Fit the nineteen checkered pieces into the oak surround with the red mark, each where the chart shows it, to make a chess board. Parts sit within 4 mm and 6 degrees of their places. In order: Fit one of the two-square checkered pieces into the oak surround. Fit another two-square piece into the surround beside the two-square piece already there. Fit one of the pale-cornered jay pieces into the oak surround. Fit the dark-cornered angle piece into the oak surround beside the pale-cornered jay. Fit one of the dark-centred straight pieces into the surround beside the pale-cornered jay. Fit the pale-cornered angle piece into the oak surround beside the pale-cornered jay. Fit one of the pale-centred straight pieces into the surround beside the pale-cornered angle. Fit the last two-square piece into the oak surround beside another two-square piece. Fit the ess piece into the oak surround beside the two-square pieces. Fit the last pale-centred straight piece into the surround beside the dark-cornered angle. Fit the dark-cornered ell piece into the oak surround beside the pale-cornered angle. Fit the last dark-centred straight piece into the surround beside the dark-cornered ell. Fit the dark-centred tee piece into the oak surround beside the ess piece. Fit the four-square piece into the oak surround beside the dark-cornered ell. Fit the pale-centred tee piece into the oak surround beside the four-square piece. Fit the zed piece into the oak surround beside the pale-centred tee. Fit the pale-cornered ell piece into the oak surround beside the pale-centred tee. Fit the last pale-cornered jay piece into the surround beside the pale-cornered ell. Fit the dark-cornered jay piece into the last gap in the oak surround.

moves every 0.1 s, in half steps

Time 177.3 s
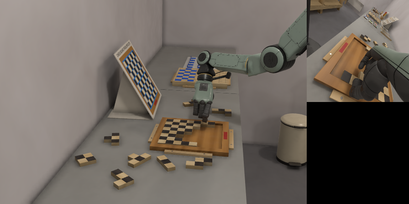C520 R555655621499600500476499403020t522529629i523583630m508553589r487548579e614580589

R456474421500524500500
R445490402498532499500
R438500393497536501500
R436502389497538501500
R436502389496538502500
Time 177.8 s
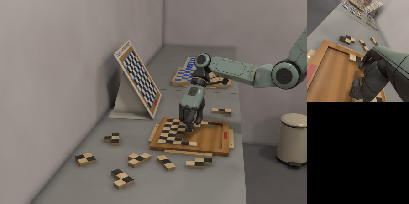C520 R538651592500600500446500416020t522529629i523583630m508553589r487548579e619589571

R436500389498538503500
R437500387498538503500
R437500387498538503500
R436500389498538503500
R437502392498536503500
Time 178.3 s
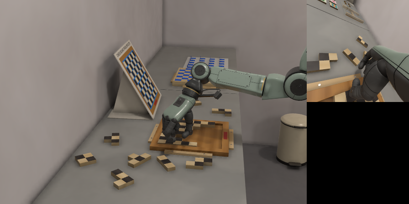C520 R521651562499600499420499440020t522529629i523583630m508553589r487548579e624594556

R441510397499534504500
R449520407499530504500
R463524433498522503500
R477522459498514503500
R489516481
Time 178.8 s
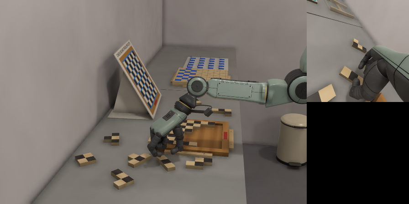C520 R511656543498600499409498458020t522529629i523583630m508553589r487548579e622594549

R498506496501502503500
R500500500
hold
R500502500
R502512501
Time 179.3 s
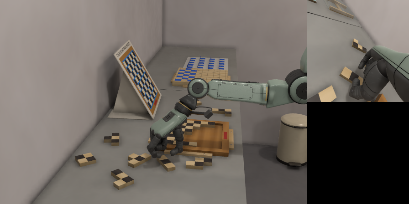C520 R511657543497600499409497459020t522529629i523583630m508553589r487548579e623594549

R503522502
R502524501
R500520500t500502500i500498500
R500514500t500502499
R500508500t501506498i501495498m500500498r500501498
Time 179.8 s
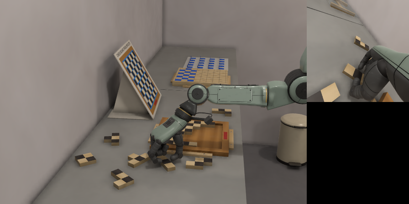C520 R511662543497600499409497459017t522531629i523581630m508553589r487548579e623594549

R500504500t500500499i500499500m500499500r500501500
Rt500503499i500497499m500500499r500500499
Rt500498501i500502501m500500502r500500501
Rt500501501i500498501m500500501
Rt500503501i500496501r500500501
hold
Rt500504500i501495500
